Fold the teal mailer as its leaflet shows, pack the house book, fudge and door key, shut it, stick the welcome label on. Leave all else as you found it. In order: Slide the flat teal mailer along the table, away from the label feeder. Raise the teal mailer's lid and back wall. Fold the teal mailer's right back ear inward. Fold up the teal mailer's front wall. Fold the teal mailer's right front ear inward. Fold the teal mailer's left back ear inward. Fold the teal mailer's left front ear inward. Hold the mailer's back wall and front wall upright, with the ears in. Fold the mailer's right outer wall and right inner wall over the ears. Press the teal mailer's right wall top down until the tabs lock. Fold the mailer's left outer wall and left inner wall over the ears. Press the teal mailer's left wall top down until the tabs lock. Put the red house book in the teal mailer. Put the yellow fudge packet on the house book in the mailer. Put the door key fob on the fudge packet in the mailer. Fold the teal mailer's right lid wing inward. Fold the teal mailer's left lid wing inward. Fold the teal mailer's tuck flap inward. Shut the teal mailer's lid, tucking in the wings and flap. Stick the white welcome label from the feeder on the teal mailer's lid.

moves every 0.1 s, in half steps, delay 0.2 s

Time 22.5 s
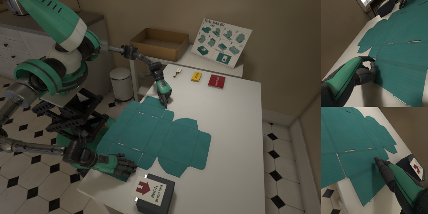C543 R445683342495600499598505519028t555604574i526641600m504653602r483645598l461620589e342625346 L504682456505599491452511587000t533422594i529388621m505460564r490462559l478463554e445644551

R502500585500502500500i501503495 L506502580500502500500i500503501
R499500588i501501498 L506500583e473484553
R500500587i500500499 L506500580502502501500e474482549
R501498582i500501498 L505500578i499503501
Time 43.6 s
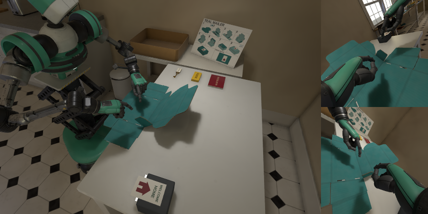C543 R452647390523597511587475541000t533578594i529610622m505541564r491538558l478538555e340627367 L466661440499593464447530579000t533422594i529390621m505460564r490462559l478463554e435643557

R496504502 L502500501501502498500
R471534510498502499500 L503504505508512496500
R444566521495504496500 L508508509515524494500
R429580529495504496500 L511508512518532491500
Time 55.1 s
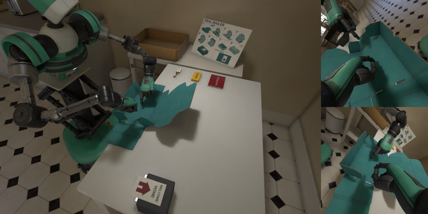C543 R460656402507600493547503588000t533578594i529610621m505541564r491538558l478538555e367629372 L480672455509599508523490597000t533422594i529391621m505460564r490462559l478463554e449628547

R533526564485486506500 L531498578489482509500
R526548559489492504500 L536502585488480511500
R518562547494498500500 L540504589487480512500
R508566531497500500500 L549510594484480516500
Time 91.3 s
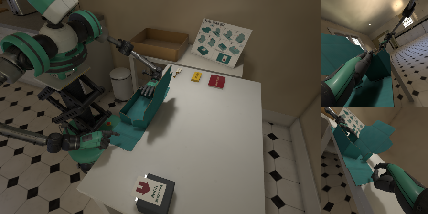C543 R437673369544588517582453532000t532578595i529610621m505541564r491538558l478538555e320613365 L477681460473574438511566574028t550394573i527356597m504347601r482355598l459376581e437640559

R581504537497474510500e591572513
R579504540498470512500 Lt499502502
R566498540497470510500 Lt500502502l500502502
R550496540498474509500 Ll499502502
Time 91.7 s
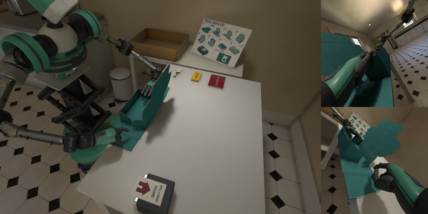C543 R451674376536591523578458546000t532578595i529610621m505541564r491538558l478538555e333625366 L477680461473574438511566574029t552395575i527356597m504347601r482355598l461376584e436640559

R531494541493480505500
R514492546488488498500 Lt501501502l499502502
R511490549481492495500 Lt500501502
R517488548474494494500
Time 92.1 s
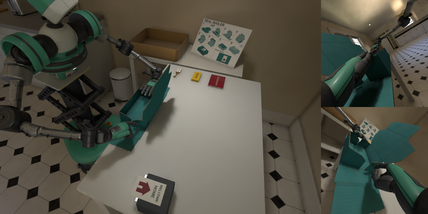C543 R459673385527593525571463560000t532578595i529610621m505541564r491538558l478538555e349630369 L478680460473574438511566574029t551395575i527356597m504347601r482355598l461377585e436640559

R527486549469500497500 Lt500501501l499500501
R528486547467508501500
R529488543472518505500
R528490539479526506500e528486498 Ll499503503
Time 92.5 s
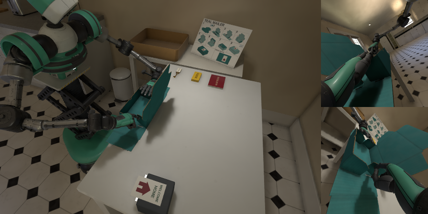C543 R463671394529595507569474568000t532578595i529610622m505541564r491538558l478538555e351629368 L477680460473574438512566574029t550395575i527356597m504347601r482355598l460377585e436640559

R525496532485532506500 Lt501500501l499504504
R523498525489534507500 Ll499503502
R523502519493534505500 Lt501501501l499500500
R524504515497534503500i499501499 Lt501501501l499499498
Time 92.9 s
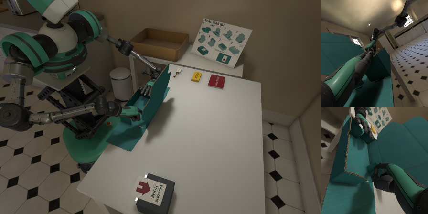C543 R468669401524596489581486557000t532578595i529609622m505541564r491538558l478538555e356626368 L477680460474574438512566574028t550395575i527356597m504347601r482355598l460379587e436640559

R518504510499526502500
Ll499500499
R495500493500492500500 Lt501502501
R483498486501474498500i499500500 Lt500501501l499499499
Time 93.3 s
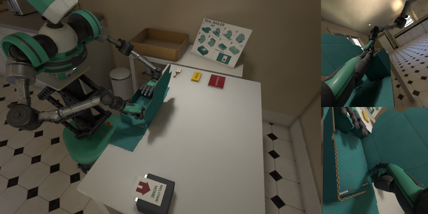C543 R471669403519597482591489540000t532578595i529609621m505541564r491538558l478538555e362630371 L477681461473574438511566574028t551394574i527356597m504347601r482355598l460378585e436640559

R475498479505464494500 Lt502502502
R474500475511462493500 Lt502501502
R473504470516464493500 Lt501501502
R473506464521468494500 Ll500501502
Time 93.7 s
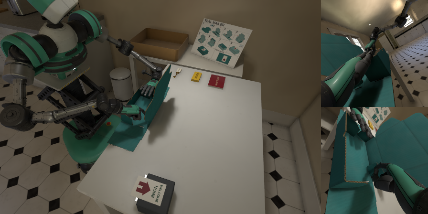C543 R468669401524596488582486555000t532578595i528609621m505541564r491538558l478538555e358627369 L478681460473574438511566574028t550395574i527356597m504347601r482355598l459376583e436640559

R472510450528478495500i501501500 Lt499501501
R471514439534486497500 Ll501502503
R477518434537498497500 Lt501501501l501503503
R491520440535510496500 Lt502501502l500503503
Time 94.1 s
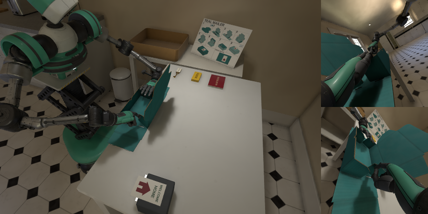C543 R462670393529595509570473566000t532578595i529610621m505541564r491538558l478538555e351626366 L477680461473574438511566574028t549394574i527356597m504347601r482355598l460376584e436640559

R513524451535514493500
R535528461533512489500
R556534474533506483500 Lt500502501
R571536484531502479500 Lt501502501l499500501
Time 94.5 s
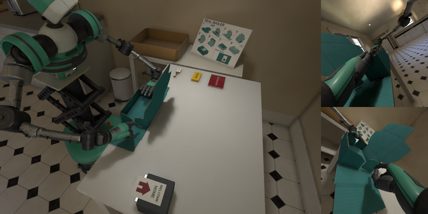C543 R462674382534589531571454553000t532578595i529610621m505541564r491538558l478538555e349631369 L477681461473574438511566574028t551394574i527356597m504347601r482355598l461378586e436640559

R567532501526500478500
R554526519521500481500 Lt501501502
R543516533515500489500
R536508544507500495500 Lt499500501l499501501
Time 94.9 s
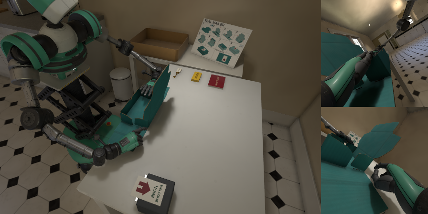C543 R475680381547574548563434541000t532578595i529610621m505541564r491538558l478538555e365639379 L477680460474574438512566574029t550395574i527356597m504347601r482355598l461377585e436640559

R520502538e499506504 Lt499500501l499501501
R498500530e474510494
R484498516e466510490 Ll498501501
R482496509 Ll498501500
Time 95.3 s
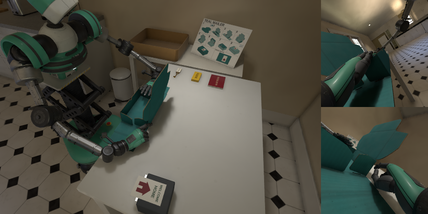C543 R481681389550570551561430538000t532578595i529610621m505541564r491538558l478538555e372641385 L477680460474574438512567574028t548394574i527356597m504347601r482355598l461377586e436640559

R488498505 Lt501501501
hold
Lt502501501
hold
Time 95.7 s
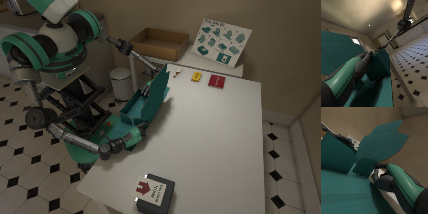C543 R477680391550570551561430537000t532578595i528610621m505541564r491538558l478538555e366643383 L477680460474574438512567574028t548394574i527356597m504347601r482355598l461379587e436640559

Ll497499497
Ri502501500 Lt502502501l497499497
R497502503 Lt503502501l497499497
Ri503501500 Lt505503501l497498496
R499502502 Lt505502501l497498495
R504500493 Lt503501501l497497494
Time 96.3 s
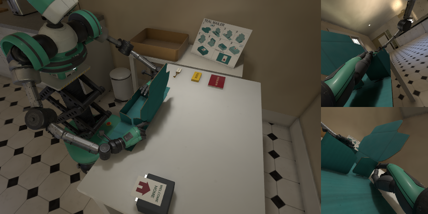C543 R477680391550570551561430537000t532578595i528610622m505541564r491538558l478538555e366643383 L477680460474574438512567574028t549395574i527356597m504347601r482355598l460378587e436640559

R510500479i503501499 Ll498497493
R498496459 Lt500501502l498497493
R476494438498502499500i499500500 Ll499497493
R447492435496506499500i498499500 Ll500499498
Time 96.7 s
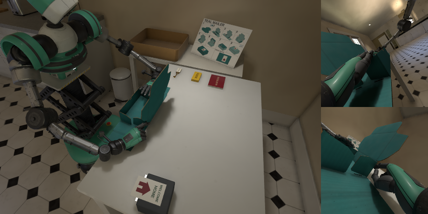C543 R478680389550570551561430537000t532578595i531611621m505541564r491538558l478538555e367643383 L477681461474574438511566574028t551394574i527356597m504347601r482355598l458375582e436640559

R423488448494510498500
R403488466493512496500e375498465 Ll501502503
R389490477493512496500 Lt500501502l501502503
R387496489494512495500 Ll501502503
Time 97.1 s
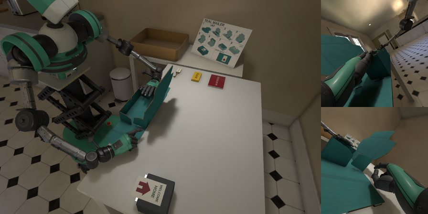C543 R466678377553571546562430536000t532578595i529610621m505541564r491538558l478538555e358642379 L478681460473574438511566574028t551395574i527356597m504347601r482355598l458373578e437640559

R389502498495514493500e369498513 Ll501502503
R393512507498516493500e377514541 Lt500502502l501501503
R390520510499518492500e382518560 Ll501501503
R403524513499516492500
